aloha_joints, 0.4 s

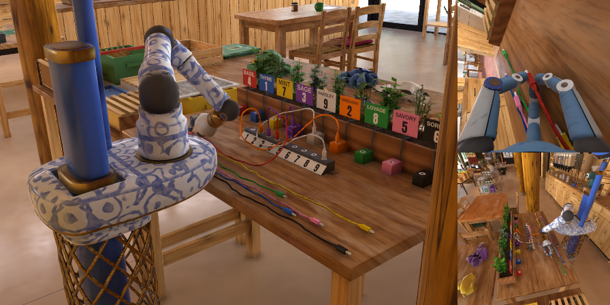R joints -65 70 -44 117 123 91 25, 372 374 843, -10 83 -54, 6 -54 -84, 13, tips 0 -20 147, 10 6 147, -11 7 147. Torso joints 576. Base. Camera -537 -1203 1505, 52 77 -38, 82 -57 -4
[-1.139, 1.230, -0.771, 2.043, 2.144, 1.587, 0.435, 0.09, 0.000, -0.020, 0.147, 0.010, 0.006, 0.147, -0.011, 0.007, 0.147, 0.576, 0.000, 0.000, 0.000]

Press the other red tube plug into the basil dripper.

[-1.139, 1.230, -0.771, 2.042, 2.144, 1.587, 0.435, 0.25, 0.000, 0.013, 0.124, -0.031, -0.018, 0.105, 0.028, -0.016, 0.107, 0.576, 0.000, 0.000, 0.000]
